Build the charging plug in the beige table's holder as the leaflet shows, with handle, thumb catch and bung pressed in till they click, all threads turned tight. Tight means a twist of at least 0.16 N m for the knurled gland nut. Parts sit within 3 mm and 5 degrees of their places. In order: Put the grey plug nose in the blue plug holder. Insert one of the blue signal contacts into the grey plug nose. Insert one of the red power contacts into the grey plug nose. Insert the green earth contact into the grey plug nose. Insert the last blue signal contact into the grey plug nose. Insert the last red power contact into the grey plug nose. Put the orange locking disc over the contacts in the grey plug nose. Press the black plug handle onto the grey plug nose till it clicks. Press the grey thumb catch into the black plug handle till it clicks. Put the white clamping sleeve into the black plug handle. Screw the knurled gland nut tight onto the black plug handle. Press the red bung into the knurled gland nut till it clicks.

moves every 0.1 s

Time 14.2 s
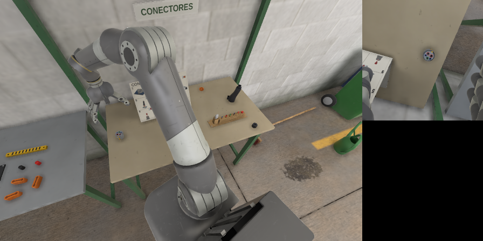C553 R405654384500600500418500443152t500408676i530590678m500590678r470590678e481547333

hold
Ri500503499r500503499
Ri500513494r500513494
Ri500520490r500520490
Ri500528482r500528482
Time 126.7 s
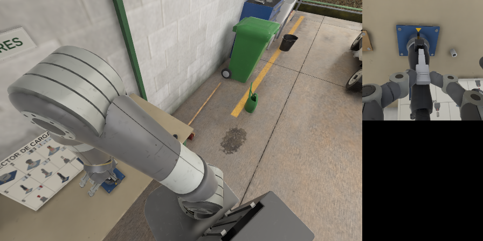C553 R404693312465593511443488418015t500480674i530595676m500518676r470595676e465537290

R502503504
R501505500499500501500
R500506499499500501500
R500507500
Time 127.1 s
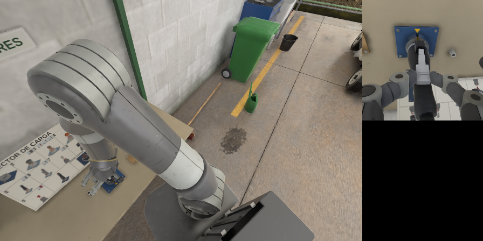C553 R404695313463593508444484419015t500480674i530595676m500518676r470595676e464539296

R500508500
R499508498
R499508498
R500507500
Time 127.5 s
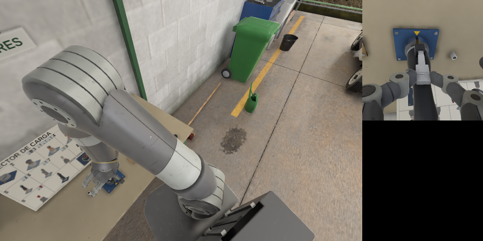C553 R404698312463593508444484419015t500480674i530595676m500518676r470595676e460541295

R500506500
R499506499502500499500
R498505497504500497500
R498503497504500497500
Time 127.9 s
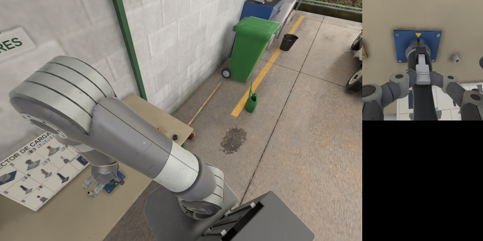C553 R403701312465593510444488418015t500480674i530595676m500518676r470595676e456543290

hold
hold
hold
R500505499501500499500
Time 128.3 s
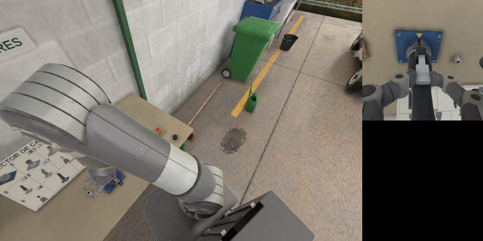C553 R403701311466593512443490418015t500480674i530595676m500518676r470595676e455543288

R500509499502500499500
R499512500
R500513500
R501512500
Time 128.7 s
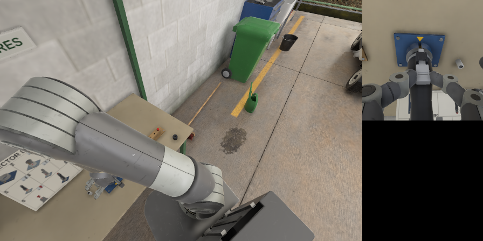C553 R403706311467593513443492418015t500480674i530595676m500518676r470595676e450547285

R500510500
R500511500500500499500
R499512501
R499512501
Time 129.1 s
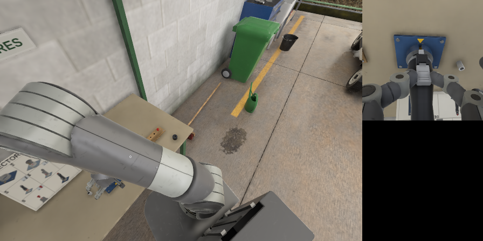C553 R403707311467593514443492418014t500481673i530595676m500519676r470595676e448549285

hold
hold
R499506501
R499501501
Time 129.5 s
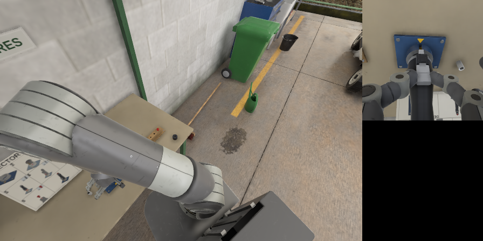C553 R403707311467593513444492418014t500481674i530595676m500519676r470595676e449548285

R499498501
R500496500
R500495500
R500495500
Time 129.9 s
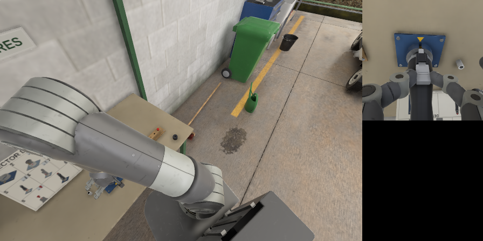C553 R403706311467594513443492418015t500481674i530595676m500519676r470595676e451547285

hold
R501498500
hold
hold
R501502500
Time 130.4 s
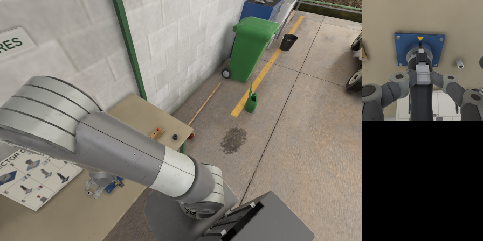C553 R403705311467594513443492418015t500481674i530595676m500519676r470595676e451546285

R501506500
R500505500
R500503500
R500503500
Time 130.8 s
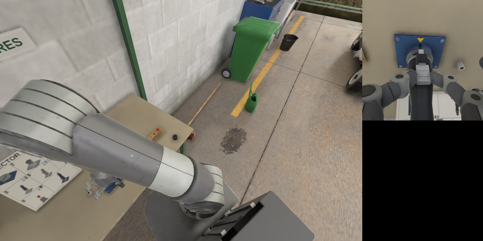C553 R403707311467594513443492418015t500481674i530595676m500519676r470595676e449548285

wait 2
Rt500517493m500474488
Rt500501500m500499500
Rt500498500m500501500
Rt500497500m500502500
Rt500496500m500502500
